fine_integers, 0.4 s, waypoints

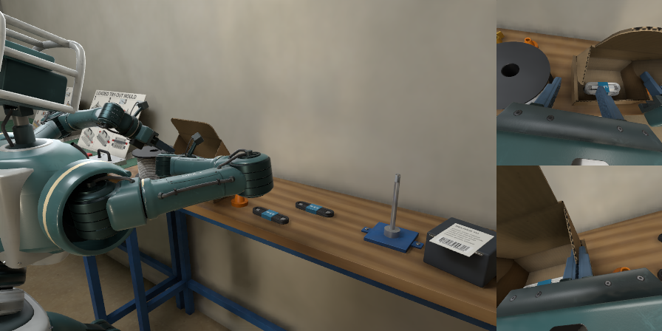R 523 -93 105, 96 -2 -27, -3 -100 -3, 2. L 470 110 142, 75 -14 -64, -18 -98 1, 66. Base. Camera -247 -851 463, 73 61 -32, 64 -77 -3
52338,-9314,10507,-24906,663,-18978,217,47005,11009,14204,27622,-2477,12897,6600,0,0,0

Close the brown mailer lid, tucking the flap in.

52428,-9264,10490,-24926,691,-18988,0,47914,13052,17204,26843,-6397,10956,9550,-75,83,3
